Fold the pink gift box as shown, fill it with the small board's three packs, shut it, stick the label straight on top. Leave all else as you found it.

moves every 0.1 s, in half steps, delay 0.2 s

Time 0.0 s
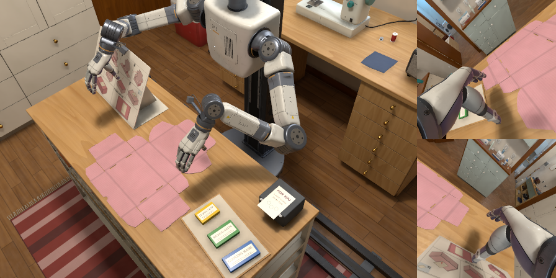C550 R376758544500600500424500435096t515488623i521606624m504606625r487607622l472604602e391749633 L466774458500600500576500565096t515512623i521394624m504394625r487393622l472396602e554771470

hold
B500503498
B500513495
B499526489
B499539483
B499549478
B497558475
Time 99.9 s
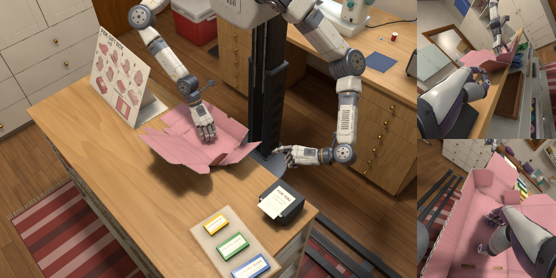C550 R478809519500600500551500414056t515511624i521583625m504582625r487583622l472584609e418714588 L554798465452587513583550477000t533422594i529390621m505460564r490462559l478463555e607727517

Rt500502500e506516509
Re506528523
Re511540535
Re514548542
Re518550543
Re518544539
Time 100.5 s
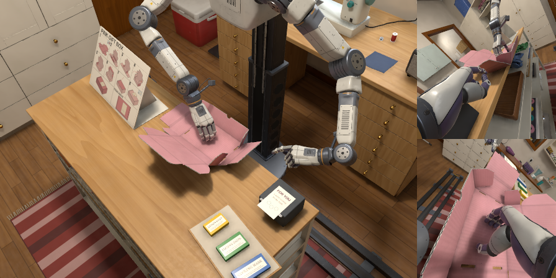C550 R478810519500600500551500414056t515511624i521583625m504582625r487583622l472584609e419717591 L554798465452587513583550477000t533422594i529390621m505460564r490462559l478463555e607728517

hold
hold
hold
R494490509 L485478507500498490500
R489458514m500505502 L471452518496494478500
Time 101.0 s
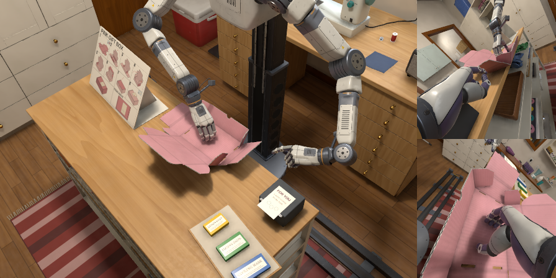C550 R477810519500600500551500414056t515511624i521583625m504582625r487583622l472584609e421724598 L554798465452587513583550477000t533422594i529390621m505460564r490462559l478463555e607728517

R487420517t500500501m500502500 L455428531494490469500
R485398519t500497500i500502500m500499499r500502500l500502500 L447420541492488467500
R479404520498506500500t500496500m500498499 L432432550492488469500e548438517
R472424515498512500500 L419452554495490473500e533448494
R463456509498524500500 L405476559497492476500
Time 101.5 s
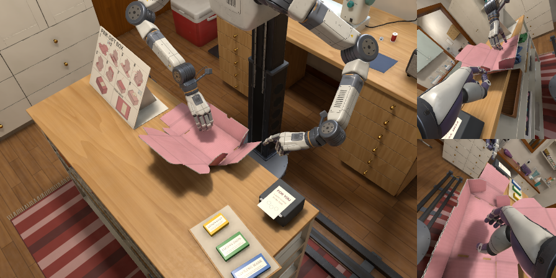C550 R475794522500600500551500414059t515511625i521584625m504586626r487584622l472586609e414718602 L546785471471596506594530481000t533422594i529390621m505460564r490462559l478463555e618718524

R456478504498532500500 L400488560498492478500
R452494505498538500500 L396494563498492480500
R450496506496538501500 L396494565496492480500e462538460
R450498506494540501500 L396498565496490480500e441574481
R450496506494540501500 L400502562496490480500e424594496
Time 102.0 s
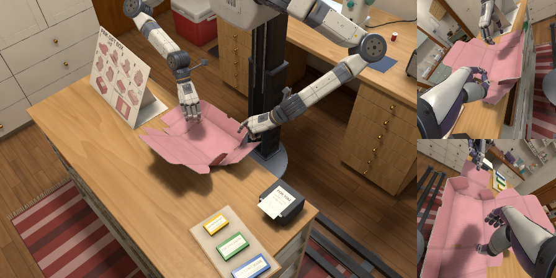C550 R464785525499600497528498404061t515509625i521584625m504585626r487584622l472586609e411718614 L523780486492600502599509487000t533422594i529390621m505460564r490462559l478463555e621711516

R450498506494540501500 L418520548499492482500e422588507
R450498504496538501500 L440544536497494486500e432572515
R452498505496538501500 L465574521498496492500e454550523
R452496505494538501500 L486590511e472532524
R452496505494540501500 L498586502e483518519
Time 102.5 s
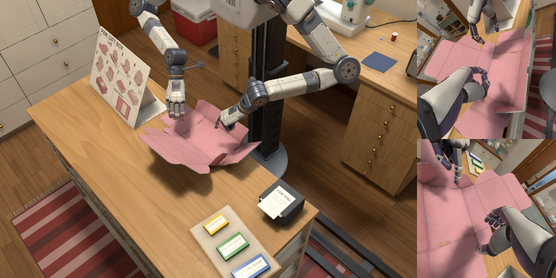C550 R452784526497600494494493400061t515509625i521584625m504585626r487584622l472586609e414723624 L502785499507600500600493494000t533422594i529390621m505460564r490462559l478463555e603730515

R452496505496540501500 L502570500e489512514
R452496503496540501500 L502552500e492510510
R450498504496538501500 L500542500e493508507
R454498503494536501500 L500534500e493508505
R456496502494536501500 L500534498e491506504
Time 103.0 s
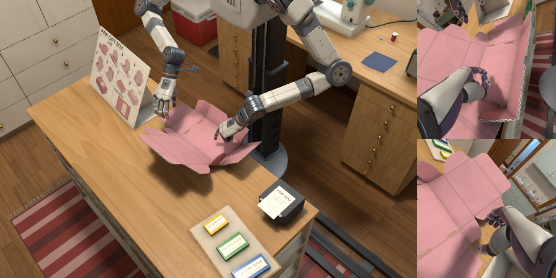C550 R439783527495599491461489409061t515509625i521584625m504585626r487584622l472586609e418727630 L502803499507600500600493494000t533422594i529390621m505460564r490462559l478463555e598736519

R464498503496530501500 L500534500e491508504
R472498503498522500500 L500532500e491506504
R484500503500512500500 L502522500e494504503
hold
Li500501500
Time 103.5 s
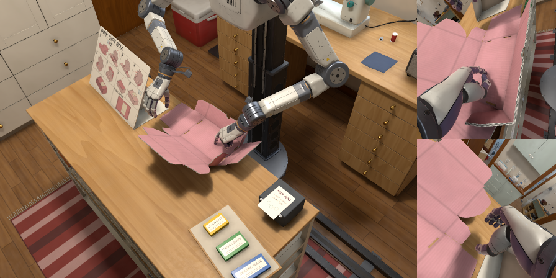C550 R430782528492599489439486422061t515509625i521584625m504585626r487584622l472586609e421730631 L501810499505600500600495494000t533422594i529390621m505460564r490462559l478463555e596737520

R497502496 Li500502501
hold
Li499502501
R500504498 Li499502501
R498526500
R494550501
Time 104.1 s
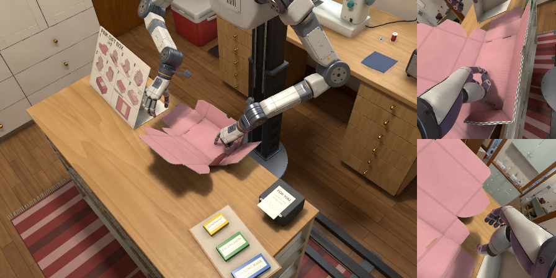C550 R430782528492599489439486422061t515509625i521584625m504585626r487584622l472586609e421730631 L501811499504600500600496494000t533422594i529389621m505460564r490462559l478463555e597737520

R494566503e513512502 Li499503501
R494568501
R496568501
R500568498 L502512502
R505562495 Li498503502
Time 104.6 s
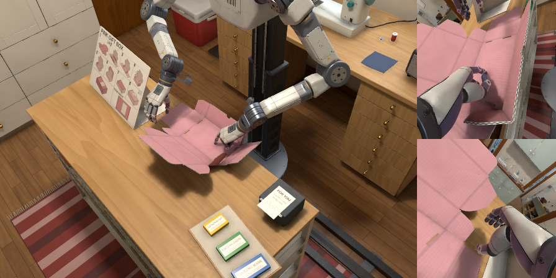C550 R429794528492599489439487422061t515509625i521584625m504585626r487584622l472586609e423733631 L501811499504600500600496494000t533422594i529390621m505460564r490462559l478463555e597737520

R512548488
R527526481500498500500
R537504481e513510481 L502512500i499502501
R543484500500494500500e502502502 Li499503501
R543472522500492500500e494496523
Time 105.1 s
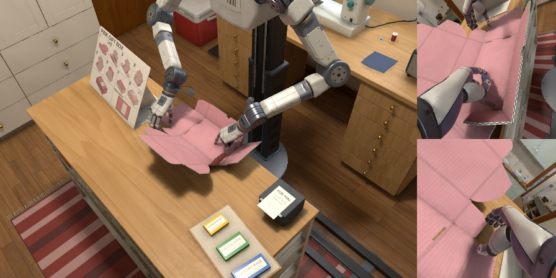C550 R432807526492599489439487422061t515509625i521584625m504585626r487584622l472586609e429738628 L501810499503600500600497494000t533422594i528390622m505460564r490462559l478463555e597737520

R544464530500488500500e492492530
R548464519500484500500i501498501 Li499502500
R553466498500480500500
R553476482500478500500
R552486462500478500500
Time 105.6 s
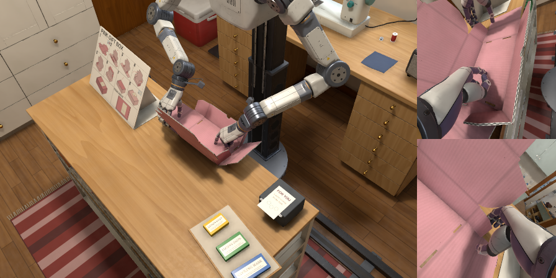C550 R443800530492599488445486417061t515509625i521586625m504585626r487584622l472586609e429737631 L501810499504600500600496494000t533422594i528390622m505460564r490462559l478463555e597737520

R544496451500480500500i501498500 Li501503501
R531506449500482500500e501502451 Li502503501
R517508462500488500500e497498462 Li502504502
R499490494500498500500i501502500e493494495
R488466525500508500500e490492524 Li502504502
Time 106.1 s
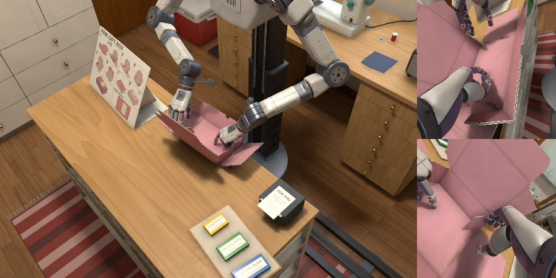C550 R454797522494599487460486409059t515509625i521582626m504585626r487584622l472586609e430738624 L501811499504600500600496494000t533422594i527389621m505460564r490462559l478463555e597737520

R481444540500512500500e482488536
R480436534500510500500t500504500i500496500m500495500r500495500l500496500e477484529
R481448518504496499500
R485470505506480499500t500504500i499496500m500495500l500496500 Li502504501
R489486494508468498500m500499500r500498500
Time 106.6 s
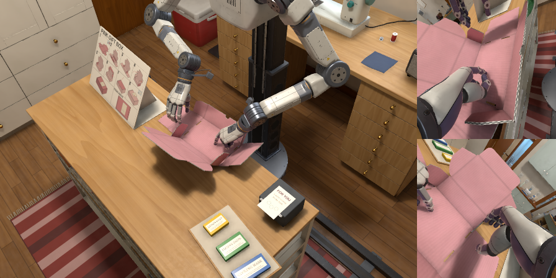C550 R452788526493599487457485411058t515510625i522583626m504584626r487583622l472585609e426735627 L501810499504600500600496495000t533422594i528390621m505460564r490462559l478463555e597737520

R495496493508464498500t501513498i499493499m500496499 Li502504501
R494498491510462498500t500504499i500497499m500498499 Li502504502
R494498491510462498500t500499500i500501500m500499500
R494498491508462498500
R494498491508462498500m500501500 Li503504501
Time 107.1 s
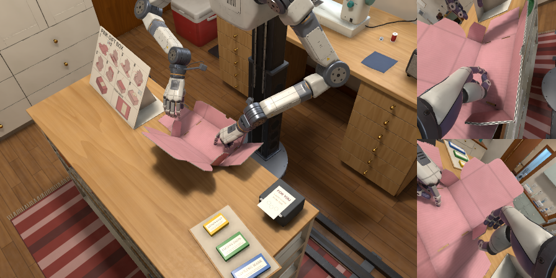C550 R451784526496600491477491403042t515520624i521575625m504578625r487579622l472581609e417727626 L501810499504600500600496495000t533422594i528390621m505460564r490462559l478463555e597737520

R492498491508462498500e464448470
R494498491508462498500e465444464
R494498491508462498500
R496498491509462496500
R494498491510462498500
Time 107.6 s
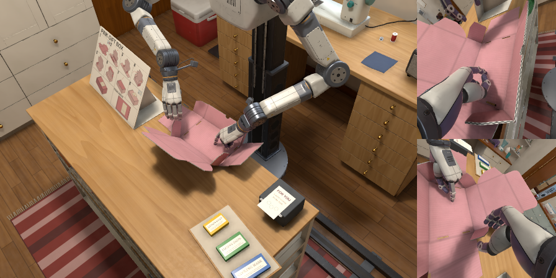C550 R449783524499600498510498401047t515516624i521578625m504578625r487579622l472581609e408715620 L501810499504600500600496495000t533422594i529390621m505460564r490462559l478463555e597737520

R495498493510462498500
R495498493508462498500
R494498491508462498500
R496498491508462498500
R497498493510464498500
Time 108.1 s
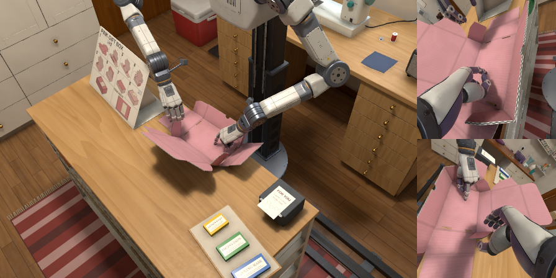C550 R448782522499600506545506411047t515516624i521578625m504578625r487579622l472581609e403702609 L501810499504600500600496495000t533422594i529390621m505460564r490462559l478463555e597737520

R497498493508468498500
R497498494506474497500
R499498496504484497500
R500500498502492500500
hold
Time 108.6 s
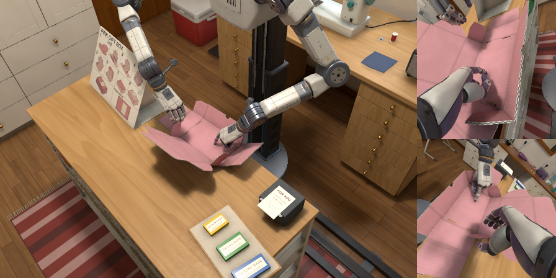C550 R448782521498599512567510427047t515516624i521578625m504578625r487579622l472581609e404699601 L501810499504600500600496495000t533422594i529390621m505460564r490462559l478463555e597737520

R498502500 Li502504502
hold
Li502505502
Li502504501
hold
R498502500
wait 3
R500522498498500502500e503504495
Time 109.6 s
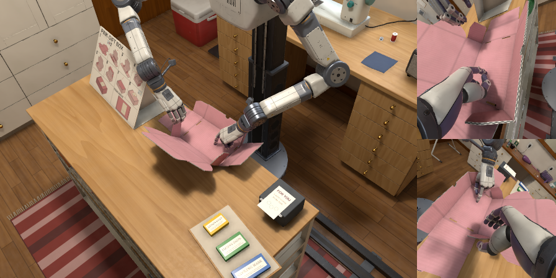C550 R447782521497599512571511430047t515516624i521578625m504578625r487579622l472581609e404700600 L501810499503600500600496495000t533422594i529390621m505460564r490462559l478463555e597737520

R500544498496498503500e510516490
R500558498496496503500
R500554498496496503500t500505500i500495500m500495500r500495500l500496500
R505552495496496503500
R509544492t500505500i500495500m500496500r500495500l500491500
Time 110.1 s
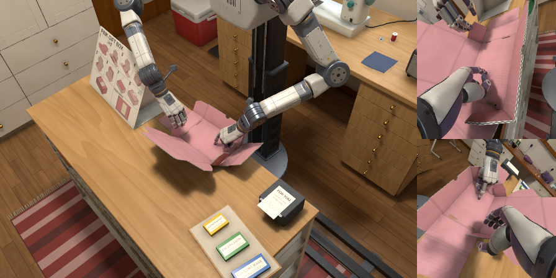C550 R447790520496599511572510431047t515516624i521578625m504578625r487579622l472581609e406702599 L501810499504600500600496495000t533422594i529390621m505460564r490462559l478463555e597737520

R508528490t500504500i500495500m500496500r500494500l500496500
R506512491t500504500i500495500m500496500l500496500 Li502505501
Rt500504500m500496500l501498500
R500500498t500504499i500497499m500499500
Rt501514497i500493498m500497499l500499500 Li501505502
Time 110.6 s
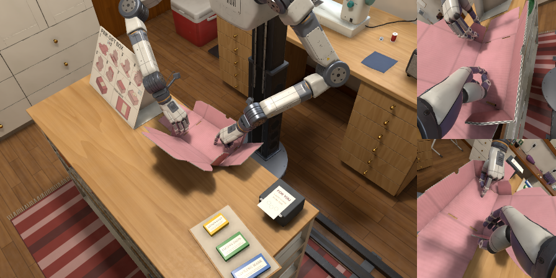C550 R449798519495599509573510432032t515523624i521569625m504570625r487570622l472573609e410708597 L501811499504600500600496495000t533422594i529390621m505460564r490462559l478463555e597737520

Rt502521494i500488497m500495499r500494500l500494500 Li501506502
Rt503528489i500485495m500492497l500494500
Rt502523490i500487496m500492498r500495500l500494500
Rt501516493i499489496m500493498r500496500l500495500
R503502504497502505500i499487496r500496500l500496500 Li501506503
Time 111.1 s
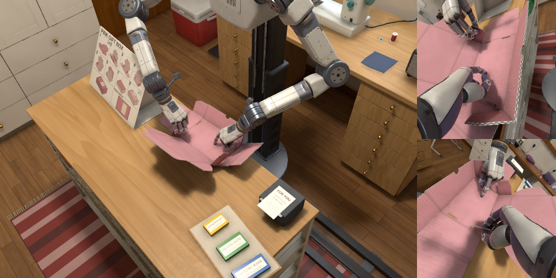C550 R449797519494599509573510432001t517544619i521558623m504563623r487564622l472566610e410708596 L501811499504600500600496495000t533422594i529390621m505460564r490462559l478463555e597737520

R508504511490504512500t501516493i499485495m500495499r500496500l500496500
R516508517483506519500t502517492i500484494r500496500l500497500 Li502506502
R521510523480506522500t502519491i499484494m501494499r501494498l500497500
R525512526476508523500i499484494r501493497l500497500
R525512524476508523500t503521490i499483494m500494499
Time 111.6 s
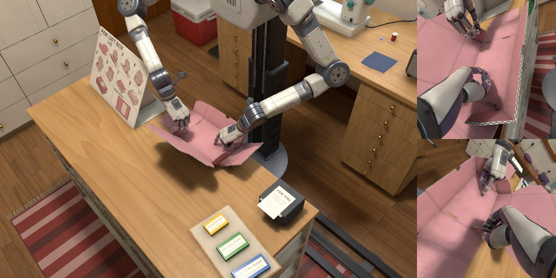C550 R451798520485599501570511429000t517544620i521557624m504559623r487560623l472560610e409707598 L501810499503600500600497495000t533422594i529390621m505460564r490462559l478463555e597737520

R522510520479508520500t503522489i500483493m500494498r500496499l500498500
R517510513483506519500t503523489i499482493m500493498r500497499l500498500e522550543 Li499505502
R512510508487506517500t503524488i499481492l500498500e523542532
R511512506487504517500e524540528
R509512506489504514500i503479491m500492497l500498500 Li498505502
